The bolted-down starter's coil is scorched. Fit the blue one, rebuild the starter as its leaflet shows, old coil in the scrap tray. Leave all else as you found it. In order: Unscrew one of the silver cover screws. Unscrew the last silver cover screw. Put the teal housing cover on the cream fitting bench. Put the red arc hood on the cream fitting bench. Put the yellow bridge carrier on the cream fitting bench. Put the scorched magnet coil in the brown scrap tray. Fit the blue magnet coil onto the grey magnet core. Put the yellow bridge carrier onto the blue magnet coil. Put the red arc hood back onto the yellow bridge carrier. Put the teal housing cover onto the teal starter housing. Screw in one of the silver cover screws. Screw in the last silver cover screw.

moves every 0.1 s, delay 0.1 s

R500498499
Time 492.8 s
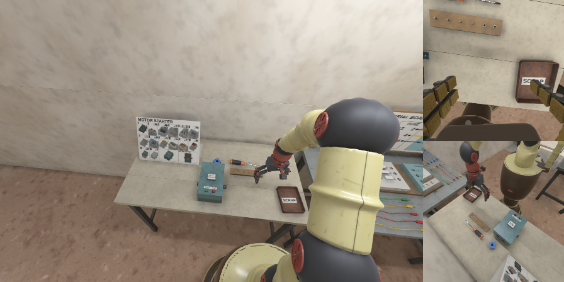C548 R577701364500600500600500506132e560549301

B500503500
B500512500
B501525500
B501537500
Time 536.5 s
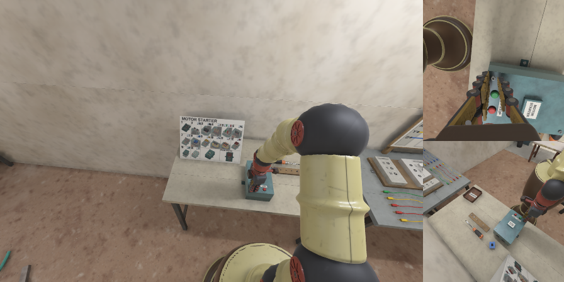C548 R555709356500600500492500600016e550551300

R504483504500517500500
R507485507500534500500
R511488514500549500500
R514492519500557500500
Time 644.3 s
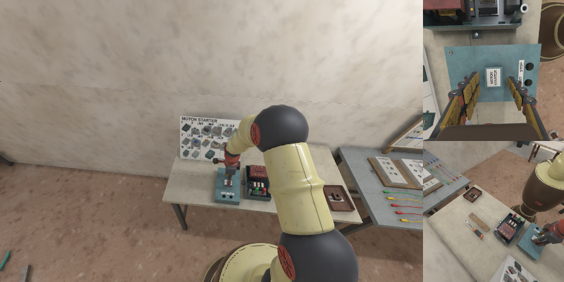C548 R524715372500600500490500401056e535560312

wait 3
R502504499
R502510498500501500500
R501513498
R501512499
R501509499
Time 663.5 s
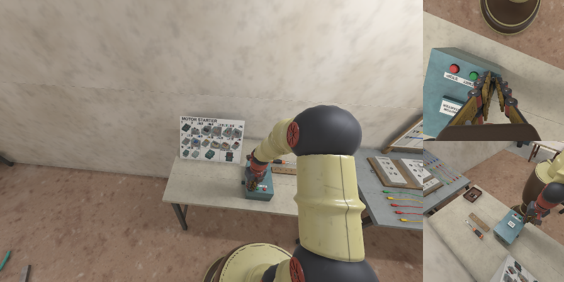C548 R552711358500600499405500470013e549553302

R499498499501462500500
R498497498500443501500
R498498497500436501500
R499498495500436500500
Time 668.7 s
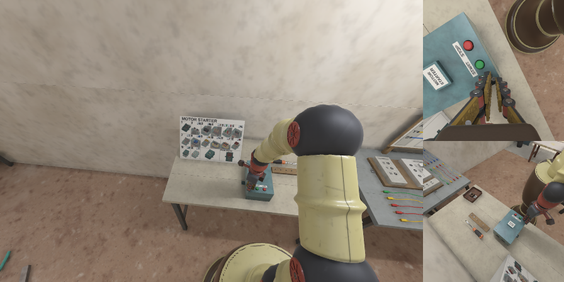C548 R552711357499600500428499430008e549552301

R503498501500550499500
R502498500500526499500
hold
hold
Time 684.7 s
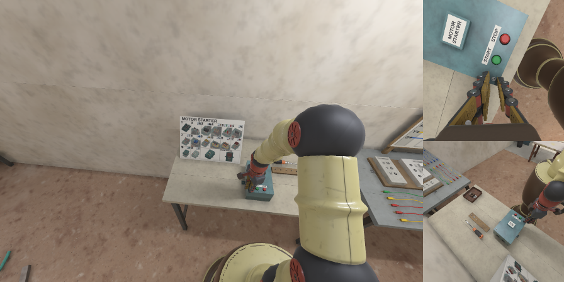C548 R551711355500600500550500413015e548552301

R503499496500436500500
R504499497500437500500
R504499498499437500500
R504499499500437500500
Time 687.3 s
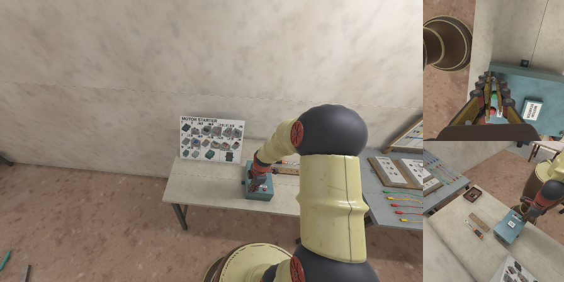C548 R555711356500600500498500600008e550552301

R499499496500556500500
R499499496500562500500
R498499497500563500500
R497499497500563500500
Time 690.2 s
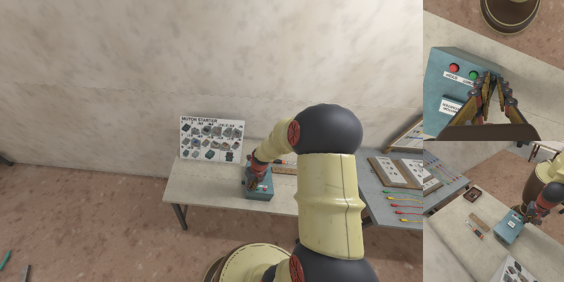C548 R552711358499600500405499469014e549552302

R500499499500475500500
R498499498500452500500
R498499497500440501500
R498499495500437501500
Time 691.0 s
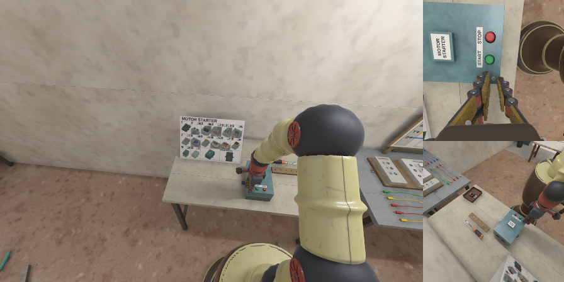C548 R551711356500600500519500402014e548552301

R502499496500436501500
R503499496500437501500
R503499496500437500500
R504499497500437500500
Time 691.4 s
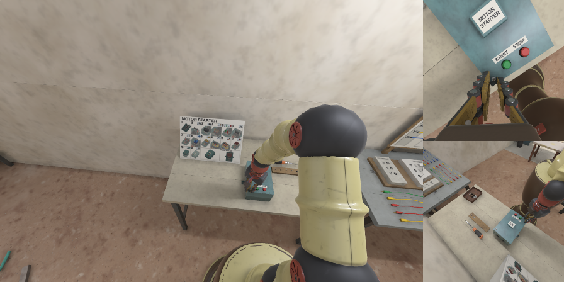C548 R552711355500600500588501453014e549552300

R504499498500436500500
R504499499500437500500
R504499500500437500500
R504499501500437501500
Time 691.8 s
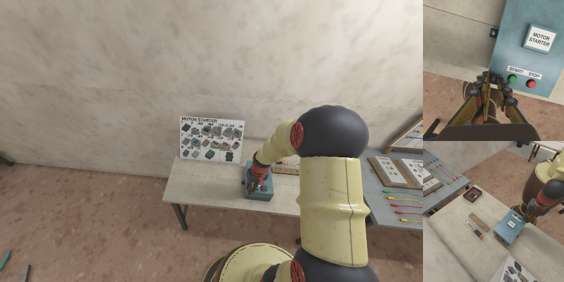C548 R554711355500600500592500540014e550552300

R503499502500436501500
R503499502500436500500
R502499503501437500500
R501499503501441500500
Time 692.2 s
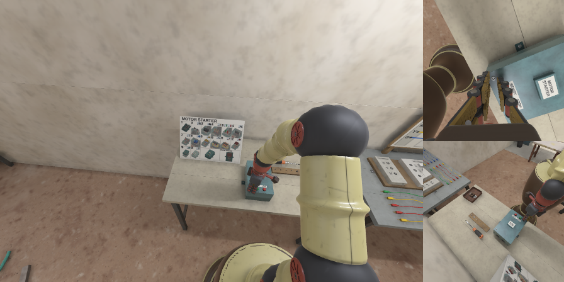C548 R555711356500600500526500597014e550552301

R500499502500462500500
R500499500500484500500
hold
hold
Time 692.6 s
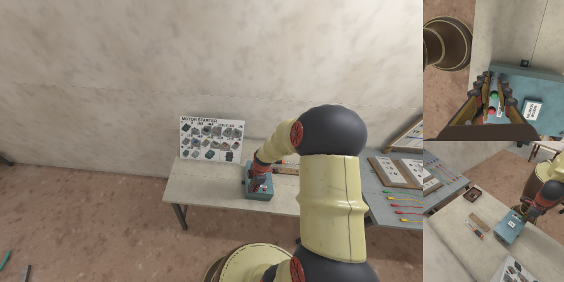C548 R555711356500600500491500600014e550552301

R500499499500500500486
hold
hold
hold
hold
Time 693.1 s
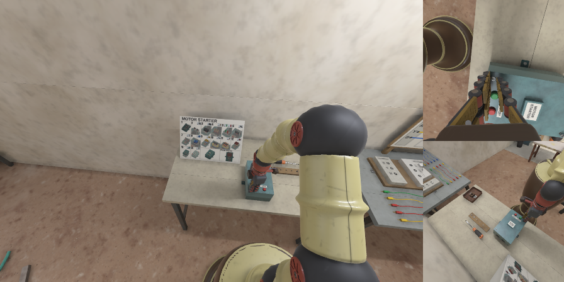C548 R554711356500600499491501600009e550552301

hold
hold
hold
R501499499501505500500
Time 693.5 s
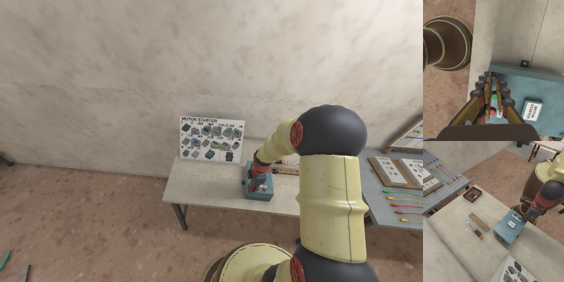C548 R554711356500600499491501600008e550552301

R500499498501525500500
R500499496500548500500
R499499496500560500500
R499499496500563500500
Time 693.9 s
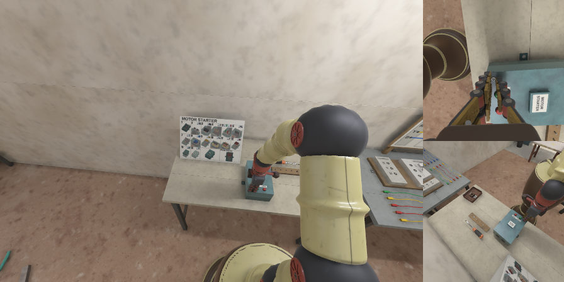C548 R554711356500600500535500594008e550552301

R498499496500563500500
R497499497500563500500
R497499497500563500500
R497499498500564501500
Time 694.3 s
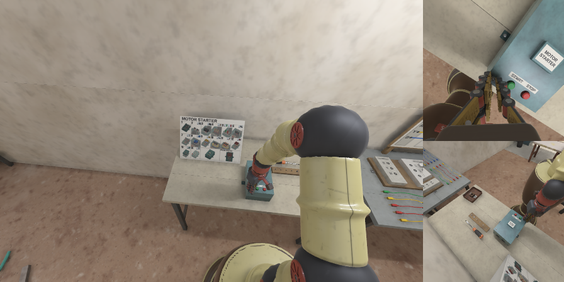C548 R553711355501600501595499531008e549552300

R497498499500564501500
R497498500500563500500
R497498501500563500500
R497498501500564501500
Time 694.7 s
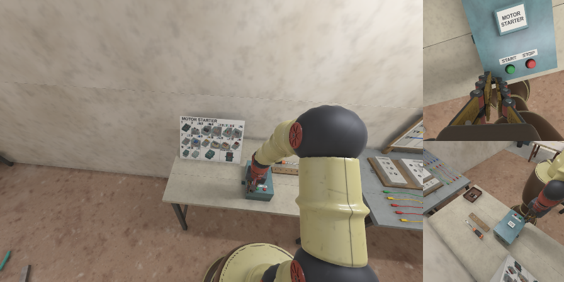C548 R552711355500600500584500446008e549552300

R498498502500564501500
R499498502500563500500
R499498503500563500500
R500499503500564500500
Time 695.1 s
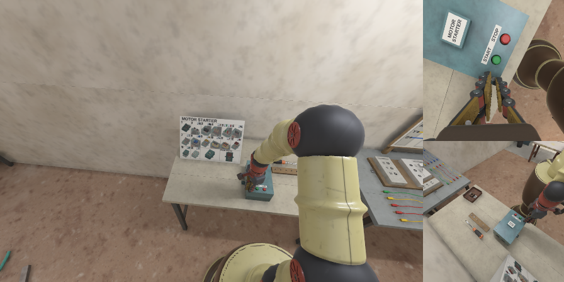C548 R551711356500600500510500401008e548552301

R502499503501564500500
R503499502501564500500
R503499502500564500500
R503499501500559500500
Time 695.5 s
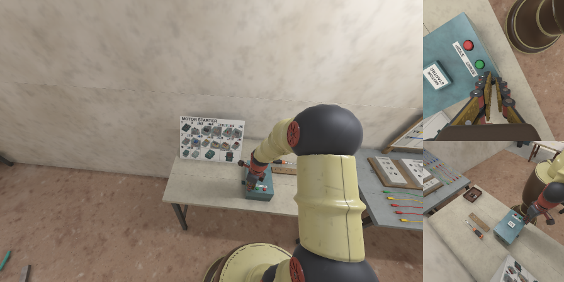C548 R552711357500600500428500431008e549552302

R502499500500538500500
R501499499500516499500
hold
R500499499500500500500
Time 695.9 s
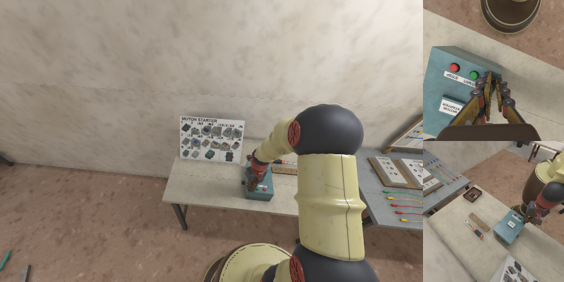C548 R552711358500600500405500469007e549553302

hold
hold
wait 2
R500498499500500500510
R500498498500500500508
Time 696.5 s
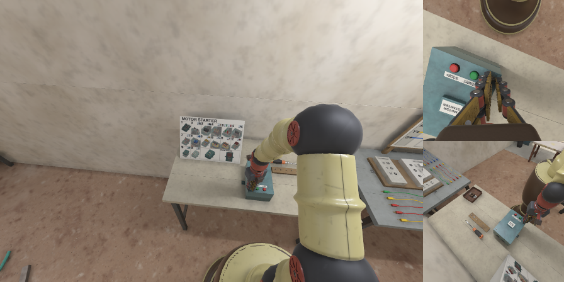C548 R552711358500600500405500469007e549552302

hold
hold
hold
R501499500
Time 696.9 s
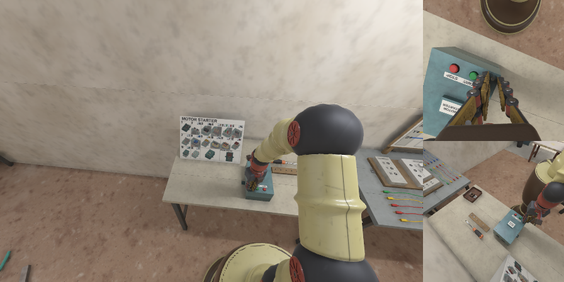C548 R552710358500600500405500469016e549552302

hold
hold
hold
R501493499
R501487500500498500500
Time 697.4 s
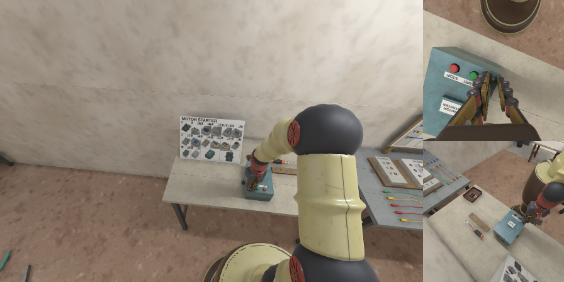C548 R552710358500600500405500469016e549552301

R503483502500485500500
R505484504500469500500
R509487509500455501500
R512491513500446501500
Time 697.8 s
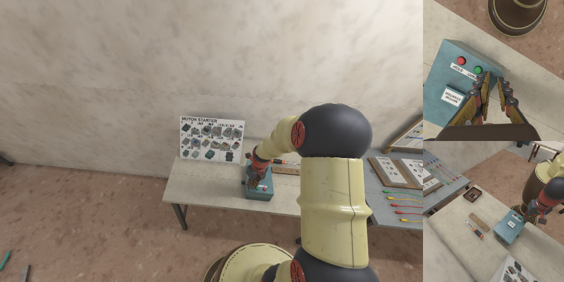C548 R554705359500600500418500443016e550549299

R514495516500442500500
R515496516500441500500
R515497515500441500500
R515498515501441500500
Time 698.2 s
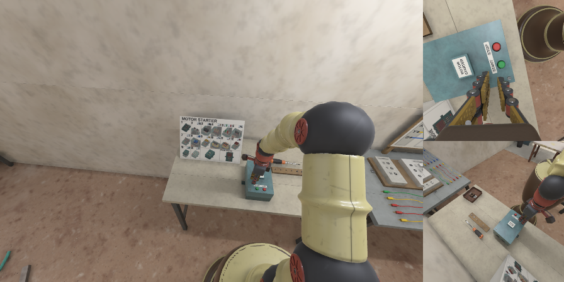C548 R559703366500600500485500401016e552551302

R514498515501440500500
R514498516500440500500
R514498517500441500500
R514499516500441500500
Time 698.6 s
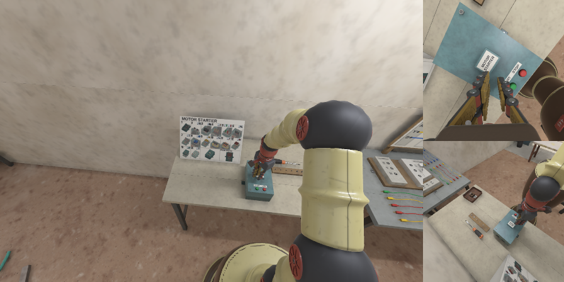C548 R565703373500600500564500423016e555553306

R514499516501441500500
R515499515501440500500
R515498515501440500500
R514498515500441500500
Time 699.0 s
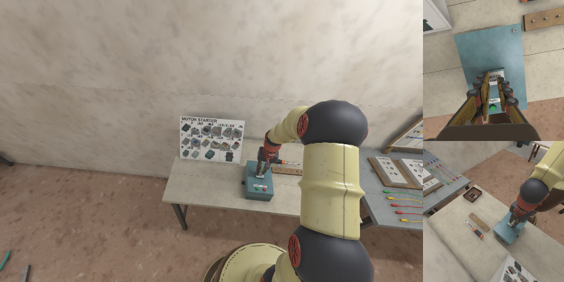C548 R571703379499600500600501496016e558556310

R514498516500441500500
R514499516501441500500
R514499516501441500500
R513498516501441500500
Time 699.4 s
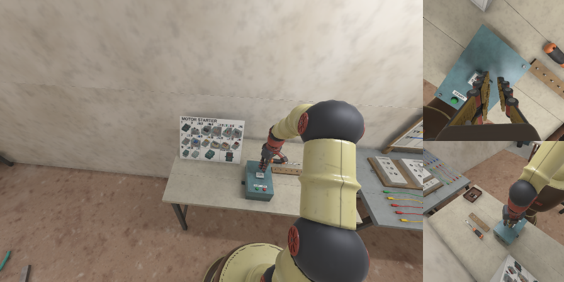C548 R576703386499600500570501572016e561559314

R514498516501440500500
R514500515501440500500
R514501515501441500500
R513501515501441500500
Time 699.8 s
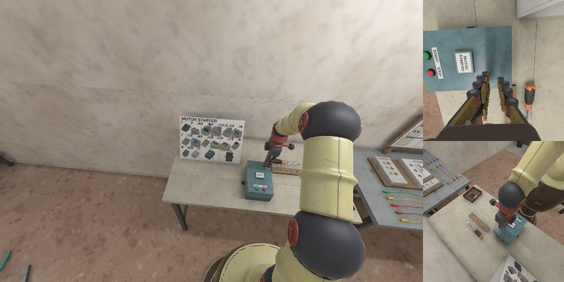C548 R582703393499600500493500600016e564563318

R512503514501444500500
R510506512501449500500
R507508507500461500500
R503509503500473499500
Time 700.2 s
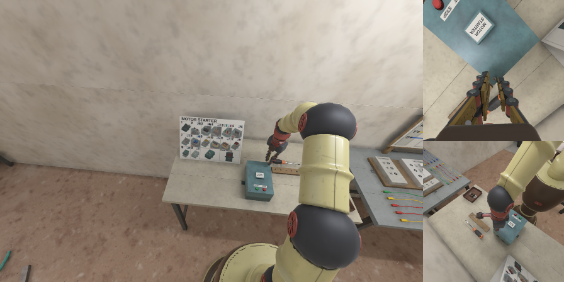C548 R587706398499600500426499568016e566567322

R500509500501486499500
R499508499
R499506499
R499504499
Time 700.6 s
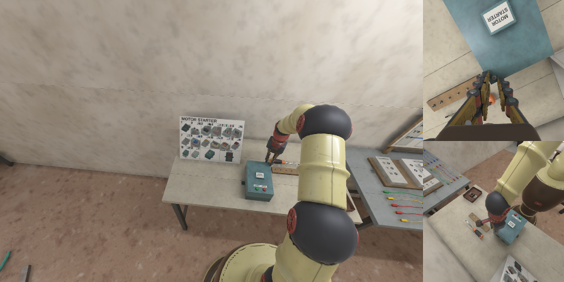C548 R588710399500600500415500553016e567569324

hold
hold
R500500499
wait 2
R499500499500500500492
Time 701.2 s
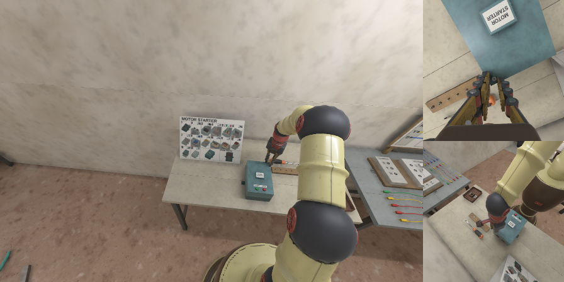C548 R587711399500600500416500554015e567570324

R499500499500500500492
R499500499500500500492
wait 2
R500500499500500500493
R500499498500500500491
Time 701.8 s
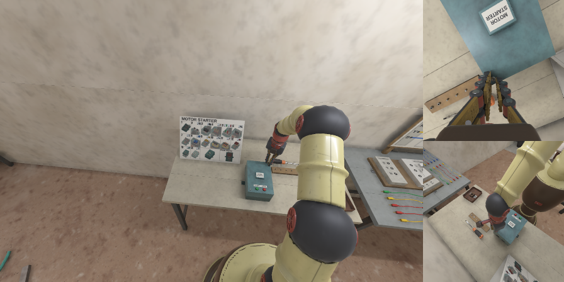C548 R587711399500600500416500553008e567570324

hold
hold
hold
R501499497500514500500
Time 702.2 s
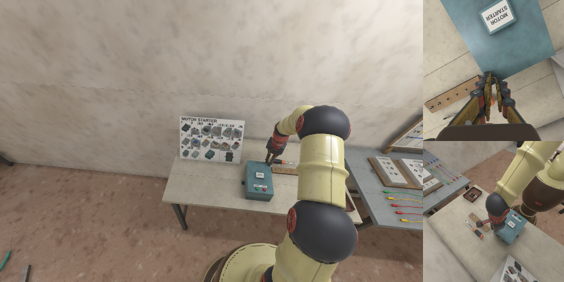C548 R587711399499600500416499554008e567570324

R502499497500538500500
R502500496499556499500
R502500495499562499500
R501500495499563499500
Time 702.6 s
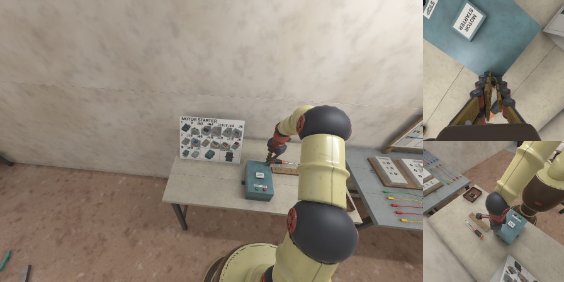C548 R588711398500600501466499594008e567569324

R500500495499564500500
R499500495499564500500
R498500495499564500500
R498500495499564500500
